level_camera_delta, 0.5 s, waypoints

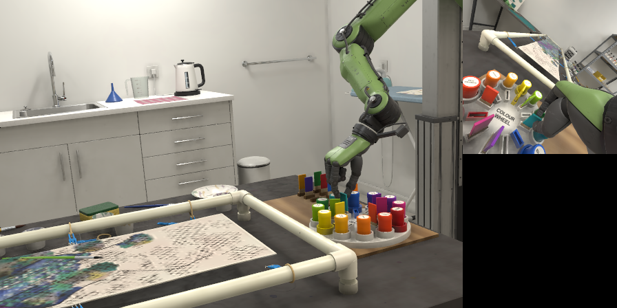R 237 366 1198, -10 99 4, -94 -7 -35, 3, tips 14 33 124, 16 60 126, 7 44 66, -10 42 59. Base. Camera 450, -2 21 98, 100 7 0

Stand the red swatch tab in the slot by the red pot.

R499481521500463495501t501499500i499502500m500500508r500499506 B500500500
